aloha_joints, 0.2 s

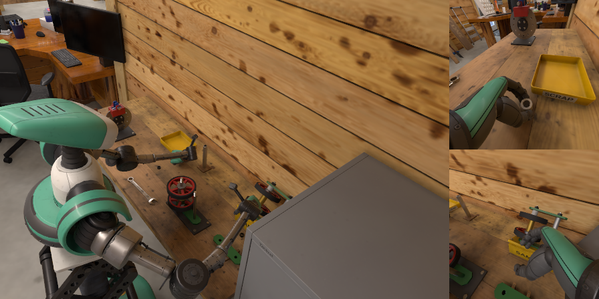R joints 64 50 -65 86 90 -47 19, 576 -147 198, -15 48 -86, 96 27 -1, 44, tips 15 17 124, 24 76 126, 6 76 125, -10 40 66, -21 39 59. L joints 43 15 -19 45 -22 -95 151, 555 436 23, 36 37 -86, 72 -70 0, 22, tips 16 -28 124, 23 -65 125, 7 -65 125, -10 -41 59, -21 -41 53. Torso joints 316. Base. Camera 6 -877 1218, 42 67 -62, 87 -49 7
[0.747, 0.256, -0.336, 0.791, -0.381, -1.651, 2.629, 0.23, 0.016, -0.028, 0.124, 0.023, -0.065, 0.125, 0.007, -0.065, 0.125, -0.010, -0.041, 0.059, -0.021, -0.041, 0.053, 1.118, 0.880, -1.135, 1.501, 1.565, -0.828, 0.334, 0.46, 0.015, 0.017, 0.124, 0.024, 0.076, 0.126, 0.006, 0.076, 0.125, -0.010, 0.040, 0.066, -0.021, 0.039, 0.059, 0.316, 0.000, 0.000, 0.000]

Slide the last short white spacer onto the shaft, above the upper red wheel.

[0.732, 0.273, -0.327, 0.882, -0.380, -1.713, 2.593, 0.08, 0.016, -0.033, 0.123, 0.023, -0.063, 0.124, 0.007, -0.063, 0.124, -0.011, -0.042, 0.059, -0.021, -0.041, 0.054, 1.118, 0.880, -1.135, 1.501, 1.565, -0.828, 0.334, 0.46, 0.015, 0.017, 0.124, 0.024, 0.076, 0.126, 0.006, 0.076, 0.125, -0.010, 0.040, 0.066, -0.021, 0.040, 0.059, 0.316, 0.000, 0.000, 0.000]
